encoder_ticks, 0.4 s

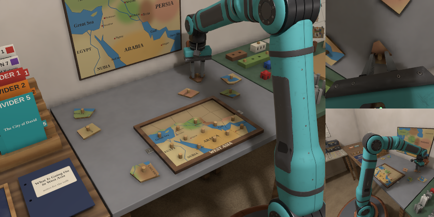R joints -14 13 103 0 64 14, 736 165 21, 0 0 -100, 1 100 0, 28. Camera -534 419 702, 83 -6 -55, -11 -99 -6
1892,2198,3218,2048,2773,2208,28

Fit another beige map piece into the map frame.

1891,2199,3218,2048,2773,2209,0
